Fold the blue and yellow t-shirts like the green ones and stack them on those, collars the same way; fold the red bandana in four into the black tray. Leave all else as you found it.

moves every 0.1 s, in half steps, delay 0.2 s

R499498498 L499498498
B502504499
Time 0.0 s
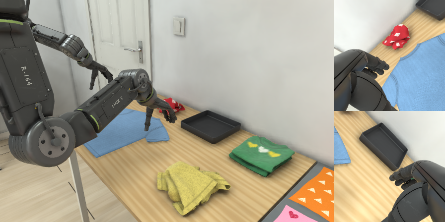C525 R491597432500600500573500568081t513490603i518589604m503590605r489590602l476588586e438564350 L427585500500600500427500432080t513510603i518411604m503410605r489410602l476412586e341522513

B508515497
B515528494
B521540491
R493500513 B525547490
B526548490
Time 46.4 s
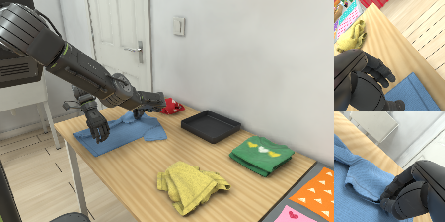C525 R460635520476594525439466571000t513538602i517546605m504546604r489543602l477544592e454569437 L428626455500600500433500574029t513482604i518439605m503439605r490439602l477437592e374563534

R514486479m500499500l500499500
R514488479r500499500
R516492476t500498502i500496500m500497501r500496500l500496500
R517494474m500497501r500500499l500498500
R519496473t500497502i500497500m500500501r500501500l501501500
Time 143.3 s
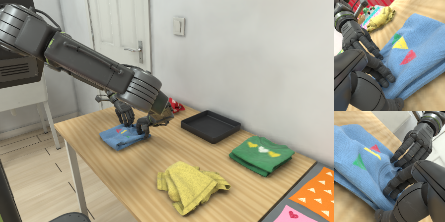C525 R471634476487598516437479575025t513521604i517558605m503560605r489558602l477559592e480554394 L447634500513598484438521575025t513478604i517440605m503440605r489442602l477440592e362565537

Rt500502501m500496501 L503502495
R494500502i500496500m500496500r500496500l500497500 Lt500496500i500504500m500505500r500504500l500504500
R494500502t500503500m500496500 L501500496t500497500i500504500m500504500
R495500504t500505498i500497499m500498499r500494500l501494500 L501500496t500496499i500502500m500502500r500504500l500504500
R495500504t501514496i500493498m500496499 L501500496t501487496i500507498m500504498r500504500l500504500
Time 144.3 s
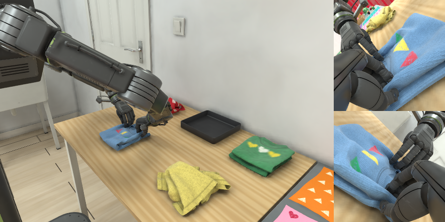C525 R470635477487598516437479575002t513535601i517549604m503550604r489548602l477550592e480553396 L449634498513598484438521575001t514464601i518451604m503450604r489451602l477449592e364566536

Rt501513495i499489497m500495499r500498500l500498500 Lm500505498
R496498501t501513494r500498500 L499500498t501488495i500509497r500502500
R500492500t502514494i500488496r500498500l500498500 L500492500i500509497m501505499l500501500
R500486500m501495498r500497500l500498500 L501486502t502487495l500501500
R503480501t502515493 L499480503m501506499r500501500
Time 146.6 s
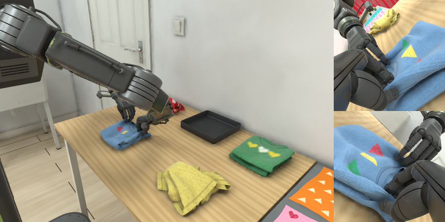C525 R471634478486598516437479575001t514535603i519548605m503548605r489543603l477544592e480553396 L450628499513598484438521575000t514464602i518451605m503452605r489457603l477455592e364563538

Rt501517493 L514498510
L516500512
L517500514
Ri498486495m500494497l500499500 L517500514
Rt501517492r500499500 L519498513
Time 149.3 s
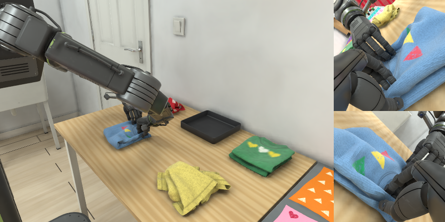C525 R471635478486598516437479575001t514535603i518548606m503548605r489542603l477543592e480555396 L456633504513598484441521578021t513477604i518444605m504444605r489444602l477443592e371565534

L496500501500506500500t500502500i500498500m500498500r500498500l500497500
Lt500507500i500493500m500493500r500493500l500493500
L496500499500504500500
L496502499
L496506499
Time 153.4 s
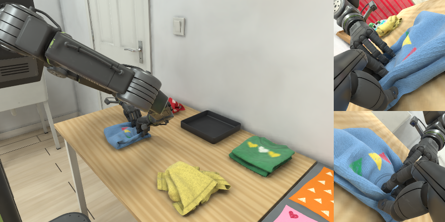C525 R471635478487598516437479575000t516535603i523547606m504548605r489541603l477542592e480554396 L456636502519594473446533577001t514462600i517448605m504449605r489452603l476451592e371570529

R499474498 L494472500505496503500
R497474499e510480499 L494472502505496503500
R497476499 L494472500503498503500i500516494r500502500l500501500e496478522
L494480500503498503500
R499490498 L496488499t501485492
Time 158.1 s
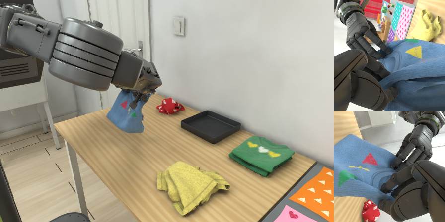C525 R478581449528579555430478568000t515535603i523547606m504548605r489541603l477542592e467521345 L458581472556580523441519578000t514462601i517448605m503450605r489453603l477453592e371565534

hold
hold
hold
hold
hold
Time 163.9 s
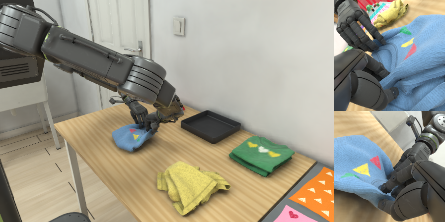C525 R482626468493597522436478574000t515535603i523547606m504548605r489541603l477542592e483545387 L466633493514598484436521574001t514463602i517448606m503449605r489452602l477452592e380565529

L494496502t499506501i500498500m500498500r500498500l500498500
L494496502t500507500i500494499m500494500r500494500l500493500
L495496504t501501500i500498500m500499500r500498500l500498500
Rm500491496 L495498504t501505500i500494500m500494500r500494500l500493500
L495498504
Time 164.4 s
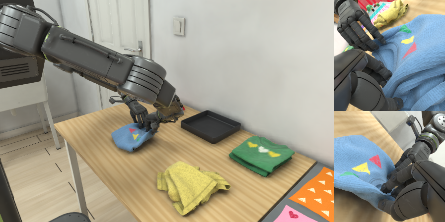C525 R482626468493597522436478574000t515535603i523547606m504548605r489541603l477542592e483545387 L465633494514598484436521574021t512478605i518444606m503445605r489444602l477443592e379565529

L494494502t500504500
L494490502
L494488502
L494488502
L496490501
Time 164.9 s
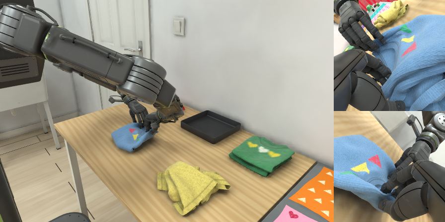C525 R482626468493597522436478574000t515535603i523547606m503548606r489541603l477542592e483545387 L465632495514598484436521574031t513482605i518438606m503439605r489439602l476437592e379565530

hold
hold
hold
hold
hold
L499496498510500512500
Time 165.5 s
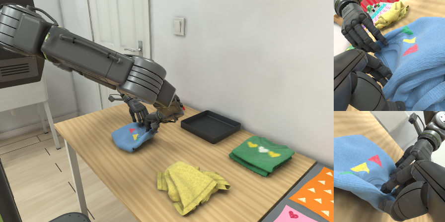C525 R482626468493597522436478574000t515535603i523547606m503548606r489541603l477542592e483545387 L465631495514598484436521574032t513483605i518438606m503439605r489438602l476436592e378564531

L502494499520500519500t500498500i500501500m500501500r500502500l500503500e542456508
L506492498520500519500t500493499i500504499m500502499r500506500l500507500
L503494497t500497500i500503500m500503500r500503500l500502500
L503496497t500496500i500502500m500501500r500505500l501504500
L501498496t501492498i500504499m500503499l501503500
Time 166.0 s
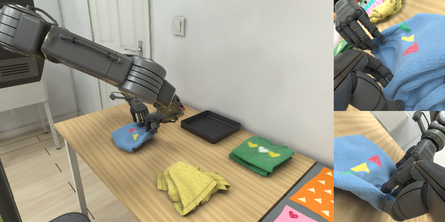C525 R482626468493597522436478574000t515535603i523547606m503548606r489541603l477542592e483545387 L465630495506600493435510575027t513480604i518440605m503440605r489442602l476441592e382559532

L501498496t500497500i500504500m500504500l500503500
L501500496t500496499m500502499r500503500l500503500
L503500495t499503501i500500501m500500501
L503500495t499498501i500504500m500504500r500504500l500504500
L503500495i500505500m500504501
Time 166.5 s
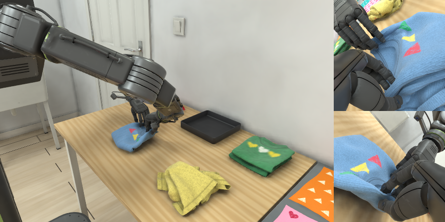C525 R482626468493597522436478574000t515535603i523547606m503548606r489541603l477542592e483545387 L466630494505600494435507576018t513474604i518445605m503444605r489446602l477444592e384558531

L501500496t500496500i500506500m500505500r500504500l500505500
L501500496t500495500i500505500m500505500
L501500496t500495500i500506500m500505500r500505500l500505500
L502498493i500506500m500505500r500506500l500506500
Lt500495500i500506500m500505500r500506500l500506500
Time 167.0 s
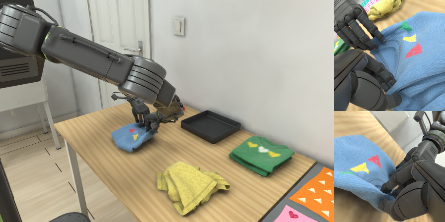C525 R482626468493597522436478574000t515535603i523547606m503548606r489541603l477542592e483545387 L467631493505600494435507576008t513471605i518451606m503449605r489451602l477450592e385558530

L501498496t500494500i500507499m500506500r500506500l500506500
Li500508498m500506500r500506500l500506500
L496490499499500498500t500492499m500506499
L493480498497500497500t500496499i499504499m500507499
L491472499494500495500t501484495i498508497m501504498
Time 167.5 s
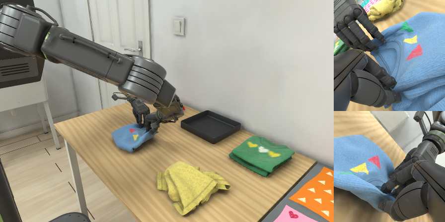C525 R482626468493597522436478574000t515535603i523547606m503548606r489541603l477542592e483545387 L467630493505600494435507576001t512470606i519456606m503456606r489460603l476459592e386558530

L491468497494500494500t502475491i498513495m501506496
L489466497494500494500t504469487i498516493m501507495
L489468497494500494500
L491476499
hold
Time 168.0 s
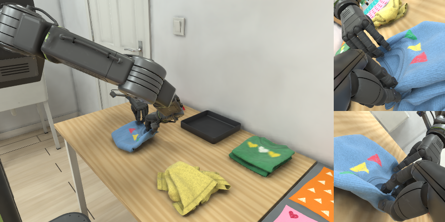C525 R482626468493597522436478574000t515535603i523547606m503548606r489541603l477542592e483545387 L466625492508599491435512575000t513468606i519457606m503456606r489461603l476460592e383557532

hold
hold
hold
R494478495506500494500 L492480494508498491500
R491458490512500486500 L484462490515498481500
R487440485519500480500 L478448484521498475500
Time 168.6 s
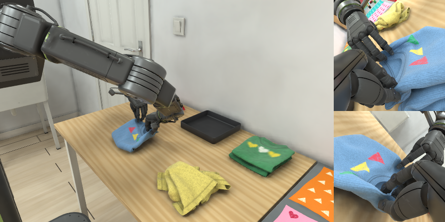C525 R482626468493597522436478574000t515535603i523547606m503548606r489541603l477542592e483545387 L466623492509599490435514575000t512468606i518456606m503456606r489461603l476460592e382557534

R485434484520498477500 L475442479522498470500
R485432484522498476500 L473440475522500468500e470474530
R486432483523498478500 L474440477522500468500e463496522
R487432485523498478500 L476440478523500468500e458514513
R487432485522498476500 L480438481523498468500e458526505
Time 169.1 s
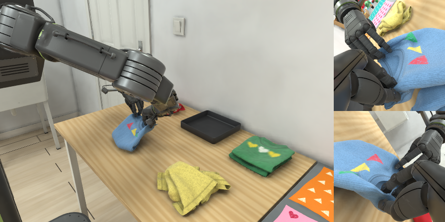C525 R481616466505594532433479571000t515535603i523547606m503548606r489541603l477542592e483539377 L463615490525597503436514576000t512468606i518456606m503456606r489461603l476460592e377551541

R488434487524498476500 L483436484525498467500e462526499
R488436489523498474500 L486438488526498469500
R491438490525500473500 L487438491527498471500
R492438494525500473500 L489438493527498471500
R492438494527500473500 L489438493527500471500
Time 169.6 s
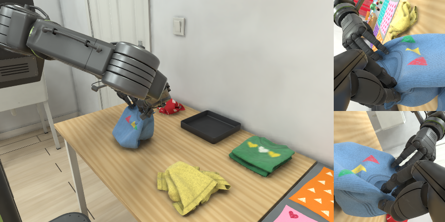C525 R480604464518587545429480568000t515535603i523547606m503548606r489541603l477542592e480533365 L460604487543589516439515578000t512468606i518456606m503456606r489461603l476460592e369554542

R492438494527500473500 L491436492527500471500
R492438494527500473500 L490438495527500471500
R494438495527500471500 L490438495527500471500
R494438495527500471500 L490440495527500471500
R494442495525500473500 L492442494525500473500
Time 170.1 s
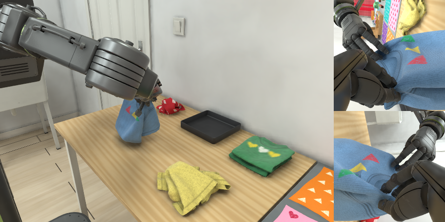C525 R479590463534572560425482564000t515535603i523547606m503548606r489541603l477542592e475530356 L459590485560573532442513580000t512467606i518456606m503456606r489461603l476460592e366557542

R495456497519500481500 L492456496519498480500
hold
R496488501
hold
hold
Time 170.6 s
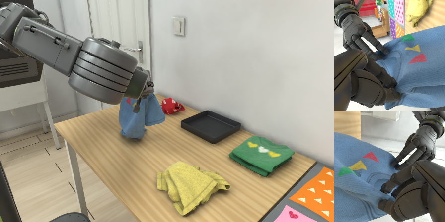C525 R479580462544556570423485562000t515535603i523547606m503548606r489541603l477542592e471529351 L458580485571557542443510582000t512467606i518456606m503456606r489461603l476460592e364559541

hold
hold
hold
hold
hold
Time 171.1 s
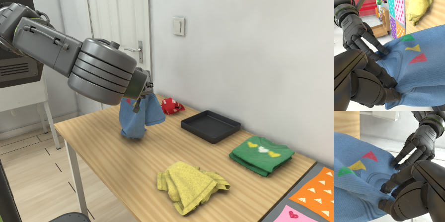C525 R479580463545555570423485562000t515535603i523547606m503548606r489541603l477542592e471529350 L458579485571556542443510582000t512467606i518456606m503456606r489461603l476460592e364559541

hold
R497492499 L497492499
R497482499e503480501 L497480499e503478503
R497466499e503464501 L498464501e503460503
R497450499e503450501 L498450501e503446503
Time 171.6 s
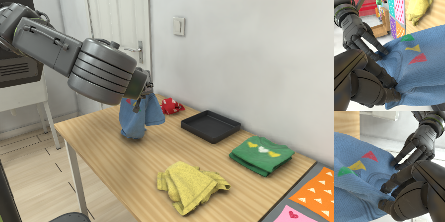C525 R479580463545555570423484562000t515535603i523547606m503548606r489541603l477542592e471529350 L458579485571557542443510582000t512467606i518456606m503456606r489461603l476460592e364559541

R496434501e503440501 L496436501e503438503
R496432501e502438499 L496432501e503436503
R496434501e501440502 L496434501e503438501
R496440499e501442502 L498438501e501440502
R497440499e501444502 L497440499e500442500
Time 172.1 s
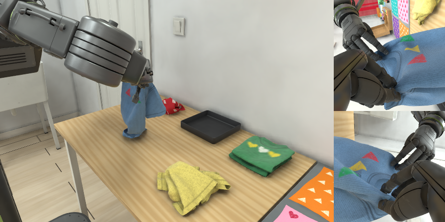C525 R479570463545555570423485562000t515535603i523547606m503548606r489541603l477542592e471520350 L458570485571556542443510582000t512467606i518456606m503456606r489461603l476460592e365549542

R497438499e501442502 L497438499e502440499
R498438501e501442502 L496440499e500440500
R496438501e501442502 L496440499e500440500
R496440501e501442502 L496440501e500440500
R496442499e501442502 L498440501e500442500
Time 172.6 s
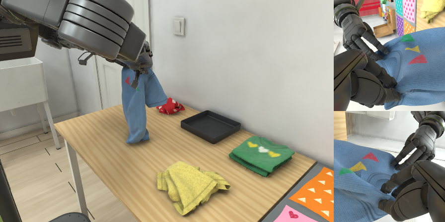C525 R479558463545555570423485562000t515535603i523547606m503548606r489541603l477542592e471508350 L458558485571556542443510582000t512467606i518456606m503456606r489461603l476460592e365538542

R496440499e501442502 L498440501e500442500
R497446499e501446502 L497446499e499444498
R498456501e501454504 L496458499e497450497
R498472501 L496472499e497466499
L496486501e497482499
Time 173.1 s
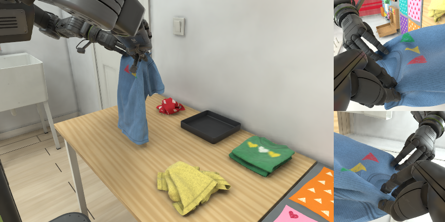C525 R479547463545555570423485562000t515535603i523547606m503548606r489541603l477542592e471497350 L458546485571556542443510582000t512467606i518456606m503456606r489461603l476460592e365526541

Le500494500
hold
hold
hold
hold
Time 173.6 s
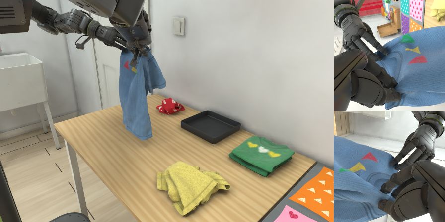C525 R479544463545555570423485562000t515535603i523547606m503548606r489541603l477542592e471493351 L458543485571557542443510582000t512467606i518456606m503456606r489461603l476460592e365522541

hold
hold
hold
hold
hold
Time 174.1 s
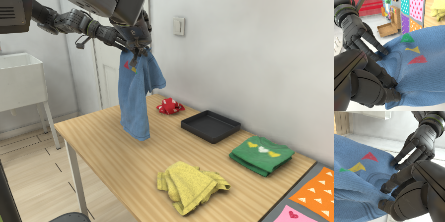C525 R479544463545555570423485562000t515535603i523547606m503548606r489541603l477542592e471493350 L458543485571556542443510582000t512467606i518456606m503456606r489461603l476460592e365522541

hold
hold
hold
hold
hold
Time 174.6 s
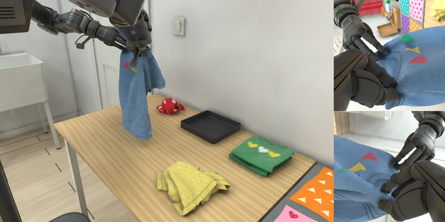C525 R479544463545555570423485562000t515535603i523547606m503548606r489541603l477542592e471493350 L458543485571556542443510582000t512467606i518456606m503456606r489461603l476460592e365522541

hold
hold
hold
hold
hold
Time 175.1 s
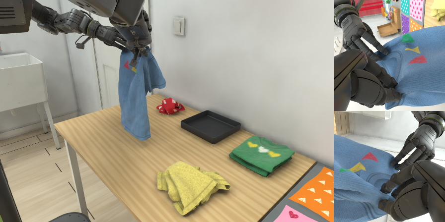C525 R479544463545555570423485562000t515535603i523547606m503548606r489541603l477542592e471493350 L458543485571556542443510582000t512467606i518456606m503456606r489461603l476460592e365522541

hold
hold
hold
hold
hold
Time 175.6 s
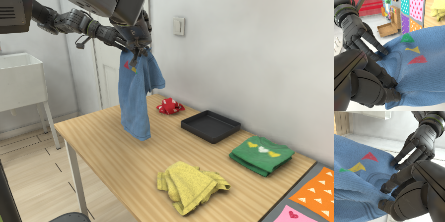C525 R479544463545555570423485562000t515535603i523547606m503548606r489541603l477542592e471493350 L458543485571556542443510582000t512467606i518456606m503456606r489461603l476460592e365522541

hold
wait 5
R497498505499486498500 L496498508500508500500
R497498511499474498500 L494496514500518500500
R498496515499464498500 L494496521500524500500
R500496519500460500500 L495496525500526500500
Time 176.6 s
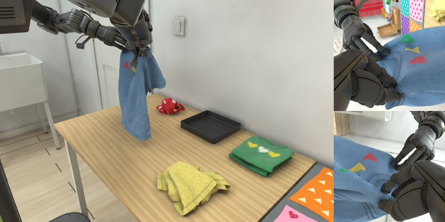C525 R479544463544555571422485561000t515535603i523547606m503548606r489541603l477542592e471493351 L458543485571557542444510582000t512467606i518456606m503456606r489461603l476460592e365522541

R500496519500460500500 L495498525500528500500
R500496519500460500500 L495496525500528500500
R500496519500460500500 L493496525500528500500
R500496519500460500500 L493496525500528500500
R500494521500458500500 L493496525500528500500
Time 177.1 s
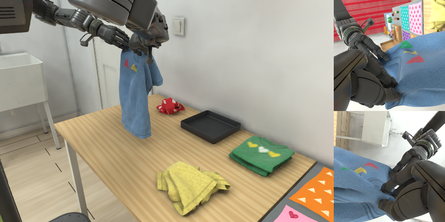C525 R479543467523555580408485536000t515535603i523547606m503549606r489541603l477542592e474497356 L458543489578556527461510591000t512467606i518456606m503456606r489461603l476460592e361513548

R500494521500458500500 L495496525498528501500
R500494521500458500500 L495496525498526501500
R500496521500460500500 L496496526498526501500
R500496521500460500500 L496496526500526500500t503472488
R498496521499462498500 L495494525500526500500
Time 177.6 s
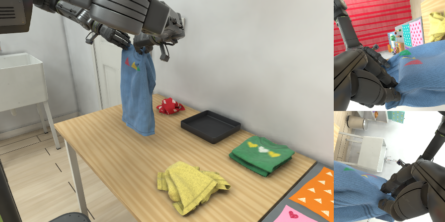C525 R478543471499555584402485509000t515535603i523547606m503548606r489541603l477542592e478502365 L457543493582556512479510597000t512467606i519456606m503456606r489461603l476460592e360500552

R498496515499472498500 L497496518
L497496511
L497498505501504502500
hold
hold
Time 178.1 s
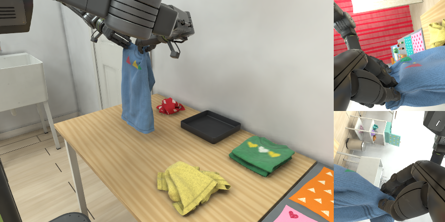C525 R478542474483555582402485489000t515536603i523547606m503548606r489541603l477542592e481506376 L458542497583556501491510599000t512467606i519456606m503456606r489461603l476460592e363485554

hold
hold
hold
hold
hold
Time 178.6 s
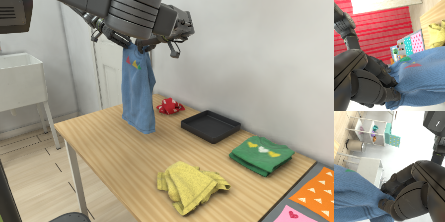C525 R478542474482555581402485489000t515536603i523547606m503548606r489541603l477542592e482506376 L457542497582557501492510599000t512467606i519456606m503456606r489461603l476460592e364484554

hold
hold
hold
hold
hold
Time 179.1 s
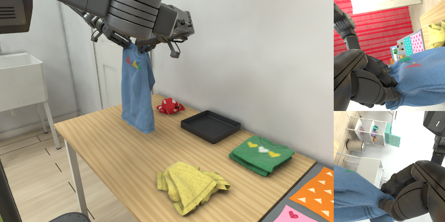C525 R478542474482555581402485489000t515536603i523547606m503548606r489541603l477542592e482506376 L457542497582557501492510599000t512467606i519456606m503456606r489461603l476460592e364484554

hold
hold
hold
hold
hold
hold
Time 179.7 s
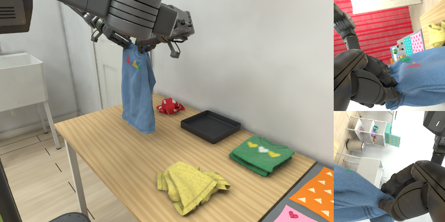C525 R478542474482555581402485489000t515536603i523547606m503548606r489541603l477542592e482506376 L457542497582557501492510599000t512467606i519456606m503456606r489461603l476460592e364484554

hold
hold
R504502526 L503502524
R512504551 L509504550
R516506572 L516506572
R519506582 L519506582
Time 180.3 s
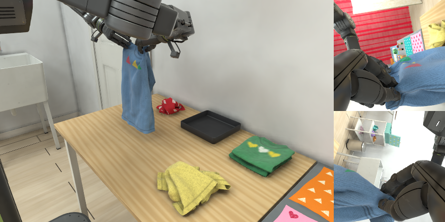C525 R478542474482555581402485489000t515536603i523547606m503548606r489541603l477542592e482506377 L457542497582557501492510599000t512467606i519456606m503456606r489461603l476460592e364483554

R520506584 L520506584
R517506583499500498500 L520506584
R517504581 L519506582502500499500
R519504582 L517506583
R519504582 L519506582e513506496
